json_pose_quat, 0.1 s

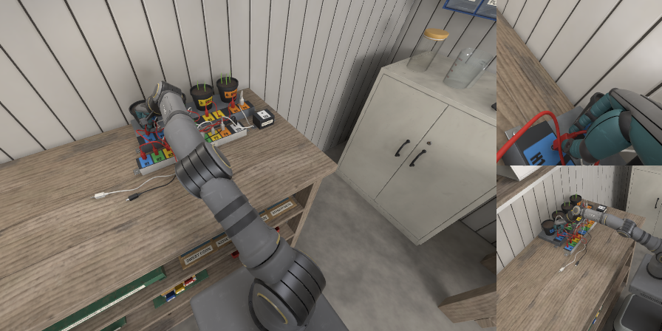R 719 118 80, 16 20 -97, 91 34 22, 4, tips 13 26 105, 13 47 106, 5 37 62. Base. Head -30 49. Camera 7 119 570, 57 -34 -75, -51 -86 0
{"arm": {"position": [0.719, 0.118, 0.080], "rotation": [0.009, 0.558, 0.820, 0.127], "gripper": 0.004, "thumb": [0.013, 0.026, 0.105], "index": [0.013, 0.047, 0.106], "middle": [0.005, 0.037, 0.062]}, "base": [0.000, 0.000, 0.000], "head": [-0.532, 0.849]}

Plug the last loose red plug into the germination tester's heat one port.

{"arm": {"position": [0.719, 0.118, 0.075], "rotation": [0.008, 0.558, 0.820, 0.126], "gripper": 0.000, "thumb": [0.013, 0.036, 0.103], "index": [0.014, 0.039, 0.103], "middle": [0.006, 0.037, 0.059]}}
